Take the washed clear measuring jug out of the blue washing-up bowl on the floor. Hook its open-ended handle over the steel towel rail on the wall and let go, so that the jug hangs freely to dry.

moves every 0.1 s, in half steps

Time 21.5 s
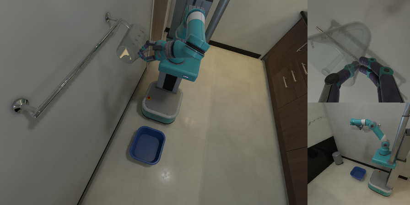C558 R500597369423549542498563422000t500494622i510508623m490506623e555579410

R495480504500506504500
Rt500517490i500488495m500490495
hold
hold
R480498508504496502500
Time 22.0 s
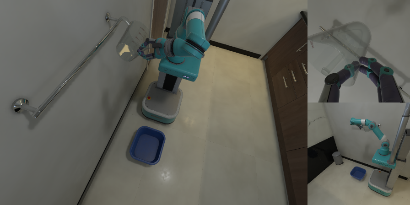C558 R499595370423548543495563422000t500494622i510508623m490506623e554580409

R460500515505494503500
R451506519506494501500
R451514519504496500500
R458530516502496501500
R464542513
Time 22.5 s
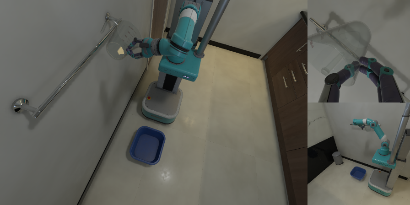C558 R487599374421545541498566425000t500494622i510508623m490506622e550577414

R469548511
R469550511
R472548510
R475546509
R480542508
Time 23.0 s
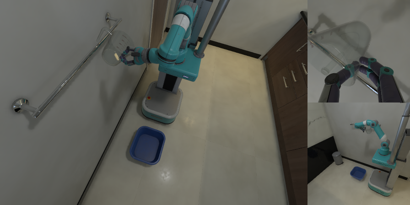C558 R479612377421545541498566424000t500494622i510508623m490506622e547577414

R484538505
R486530504
R492522502
R497510501
hold
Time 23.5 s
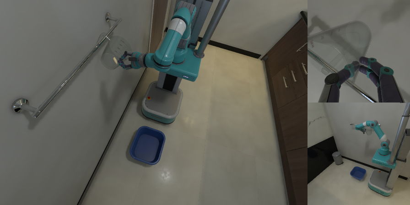C558 R476620378421546541498565424000t500494622i510508623m490506622e545578414

hold
R497500501t500513493i500491497m500492497
R497502501t500505498i500497499m500497499
Rt500499500i500501500m500501500
R499502502t500498500i500502500m500502500
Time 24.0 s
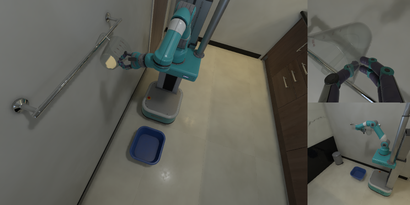C558 R475620378421545541498565424001t500493623i510509623m490507623e545578414

Rt500497500i500503500m500503500
R500500500t500496500i500504500m500504500
R505494498t500487500i500512500m500512500
R513486498t500480500i500519500m500520500
R524474497t500475500i500525500m500526500
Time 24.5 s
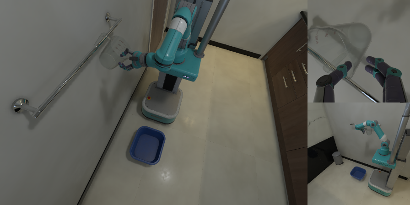C558 R477618378421545541498566424032t500476623i510524623m490522623e546578414

R534466495t500474500i500526500m500527500
R547458493i500517500
R555452491
R561456487t500496499
R565464485
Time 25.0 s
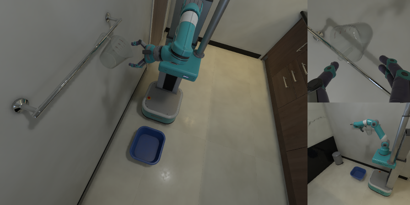C558 R490608376421545541499565424075t500455623i510544624m490544623e552575416

R560472484
R552478487
R541482490
R532486492
R518494496
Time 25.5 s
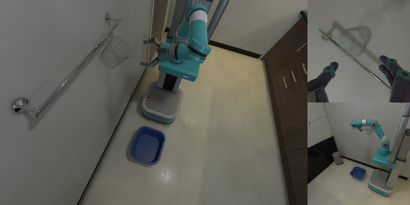C558 R504601372421545541499565424076t500454622i510545624m490545623e557575414

hold
hold
hold
hold
hold
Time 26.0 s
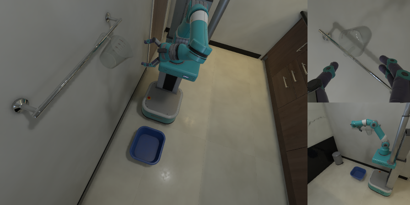C558 R504601372421545541498566425076t500454622i510545624m490545623e557575414

hold
hold
hold
hold
hold
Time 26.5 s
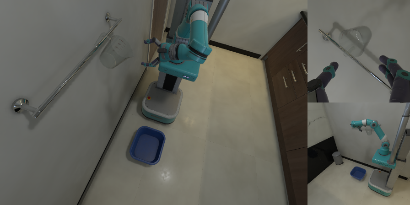C558 R504601372421545541498566425076t500454622i510545624m490545623e557575414

done
